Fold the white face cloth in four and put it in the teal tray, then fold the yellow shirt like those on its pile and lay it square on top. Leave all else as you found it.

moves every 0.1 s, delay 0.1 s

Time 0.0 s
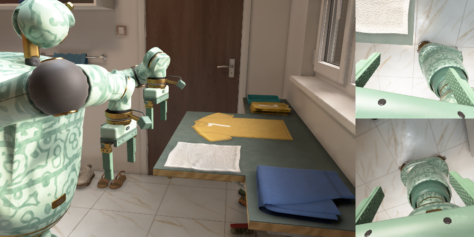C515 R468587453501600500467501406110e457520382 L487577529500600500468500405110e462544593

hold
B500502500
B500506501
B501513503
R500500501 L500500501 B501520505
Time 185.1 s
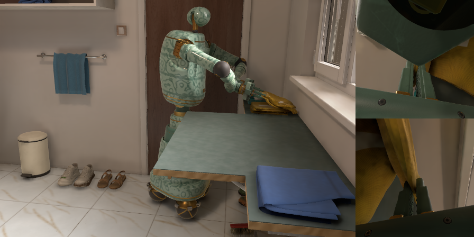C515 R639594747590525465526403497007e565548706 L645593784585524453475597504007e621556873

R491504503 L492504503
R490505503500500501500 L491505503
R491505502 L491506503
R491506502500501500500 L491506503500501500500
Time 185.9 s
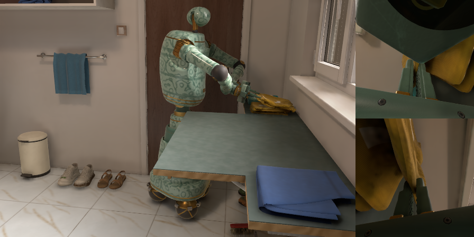C515 R632598749590527465527404497007e562553706 L639598786584526452473596504007e619561875

R493509501 L493509502500500501500e499502498
R493509501 L494509501e499501498
R495508501500500501500 L496507501500500501500e499502499
R496507501 L496507501501500502500e498503501
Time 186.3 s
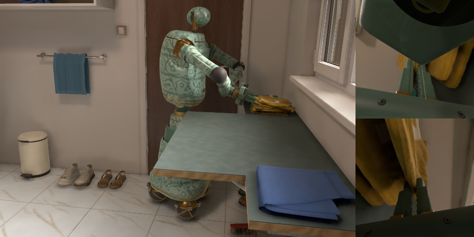C515 R630602749589528464528404497007e561556707 L636602786584527452472596504007e618562874

R497505501500500502500 L497506501
R498503500 L498504501500500501500
R499502500
hold
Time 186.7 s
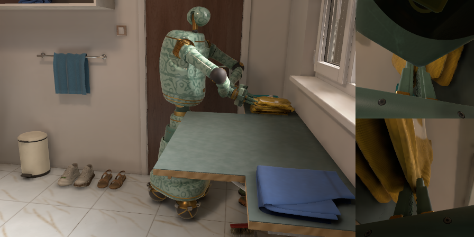C515 R629605750589530464531405496007e561557707 L635605786583529452470595505007e617563874

hold
hold
R498499499 L498500499
R498500498
R497500498 L497500498
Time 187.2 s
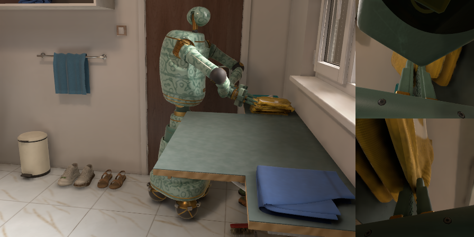C515 R628605750588530464531405496007e561557707 L634605786583529452469595505007e617564874

R498500498500500500509 L497500498500500500509
R499498498 L499498499
R500497499501500500510e502496499 L500496499500500500511
R500495500e503496499 L501494500
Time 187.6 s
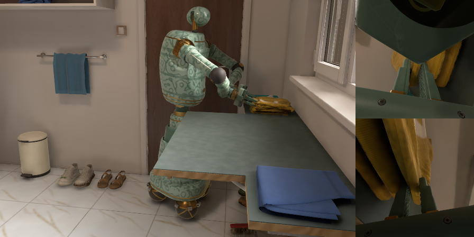C515 R628604749589529464530405496025e560557707 L634604786583529452470595505026e617564873

R500496500500500501505 L501495500500500500504
R498495501 L498495502
R494496502 L495496503
R491497504 L491497505
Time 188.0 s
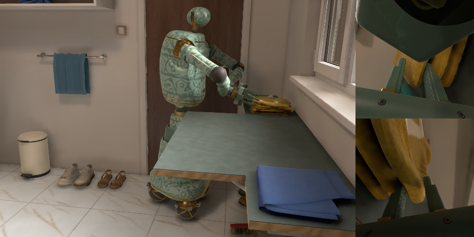C515 R627603749588530464531405496031e561555706 L634603786583529452469595505030e618564874

R489497505500501499504 L489498507500500500504
R487497506 L488498508e498502504
R485497506500500500500 L487497508
R485495506 L486495507
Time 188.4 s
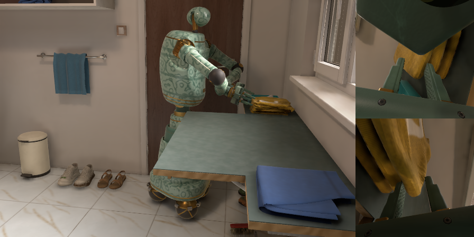C515 R623602751588530464530405496035e559558706 L629602789583529452469595505034e617565876

R486493505500500500503 L487493507500500500503
R491492503500500501500 L492492504500500501500
R496492500500500503500 L495492501500500503500
R499490497501500506500e502488494 L497491498501500506500
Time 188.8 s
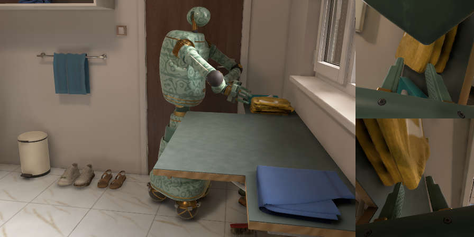C515 R618599753588532464532405496038e556560705 L625599791582530452468595505037e615567878

R498488496501500508506 L497488497501500508506
R498485495501500510500 L497485497502500510500
R497484495502500511503 L497483498502500511503
R497483495502500511500 L497482498502500511500e506489499
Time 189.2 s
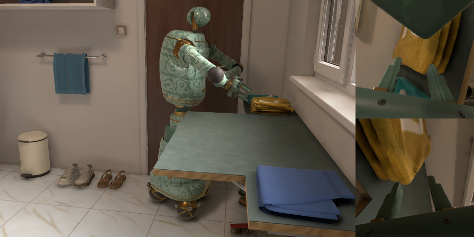C515 R617594751583543465544410494047e556555702 L624594790578542453456590507047e616565878

R497483496502501511504 L498482498502500511504e507489498
R498482496502501511500 L498482499502500511500e506489498
R498482497501500511503 L498483500502500511503
R499482497501500512500 L499482500502500511500
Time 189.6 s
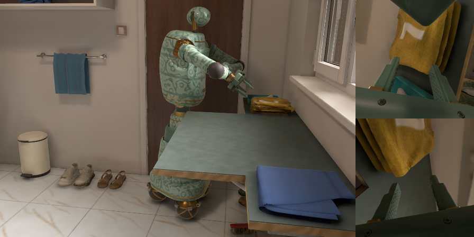C515 R616587749575557466558419491054e556549699 L623587789570555454442581510054e619561878

R500483497502500512503 L500483501502500511503
R502483496502500511500 L503483501502500512500
R504483495502500511503 L505482501502500512503
R506483495502501511500 L507483502502500511500
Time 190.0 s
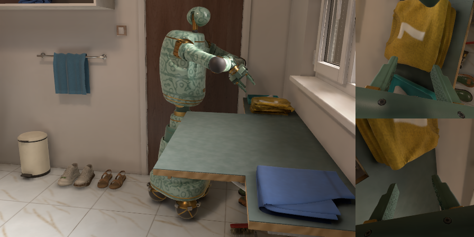C515 R616580748564570468571430489060e558541697 L623579790559568456429570512060e621555878

R508482494502501512504 L510482502502500511504
R510482494502500512500 L512482502502500511500
R512482494502500511503 L513482503502500511503
R513482494501500511500 L514483503502500511500
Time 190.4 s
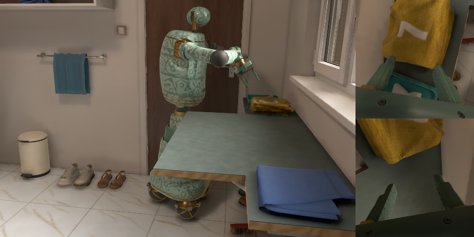C515 R620572745551581470582444487067e560532697 L628572790547578458419557514067e624547879

R513482494501500511500 L515483503501500511500
R513483494502500510500 L515483504501499510500
R512486495502500509504 L514485504501500509504
R510489496501500506500 L511489503501500507500
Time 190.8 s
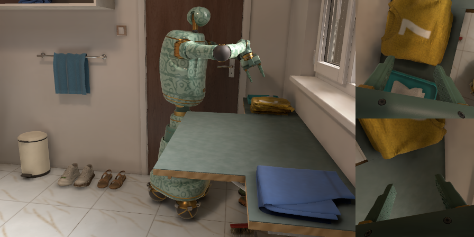C515 R626565743538588472589457486071e563525699 L634565792535585460411543514071e626540882

R507492498501500504500 L508492502501500505500
R503495499500500502500 L503496501
hold
hold
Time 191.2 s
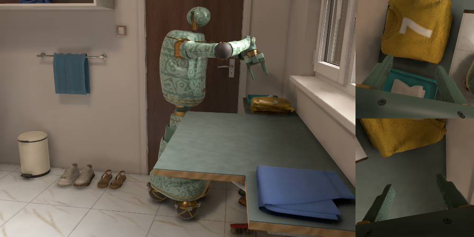C515 R629563742533591473592463485071e565522701 L637563793529587461408537515070e626537882

hold
hold
hold
hold
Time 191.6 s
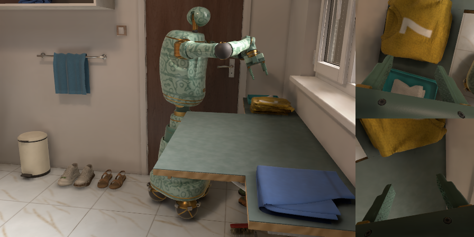C515 R629563742533590473592462485071e565522701 L637563793529587461409538515070e626537882

hold
hold
hold
hold
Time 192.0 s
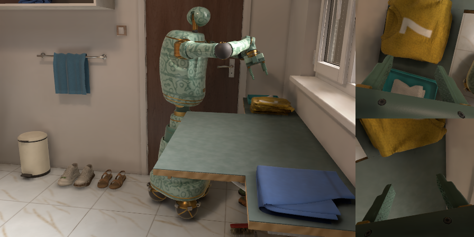C515 R629563742533590473592462485071e565522701 L637563793529587461409538515070e626537882

done
